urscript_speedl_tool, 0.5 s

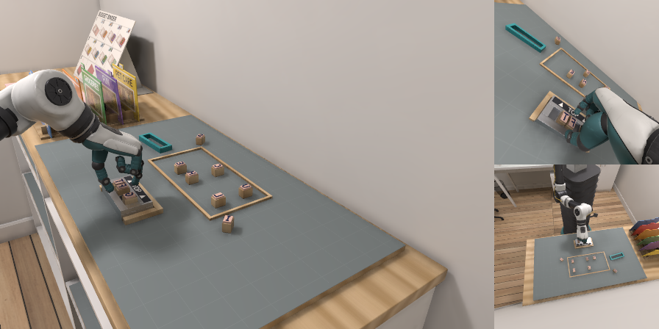R -236 382 674, 0 100 0, 82 0 57, 21, tips 16 22 124, 15 71 125, 7 45 64, -10 43 58, -21 40 52. Base. Camera 440, 1 45 89, 100 -2 0

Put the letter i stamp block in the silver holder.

speedl(in_tool([-0.074, 0.091, -0.073, 0.00, 0.00, -0.59]), a=5)
rq_move(194)
set_thumb([-0.001, 0.002, 0.000])
set_index([0.000, 0.000, 0.000])
set_middle([0.000, -0.002, 0.013])
set_ring([0.000, -0.003, 0.010])
set_little([-0.001, 0.000, 0.005])
set_base([0.000, 0.000, 0.000])
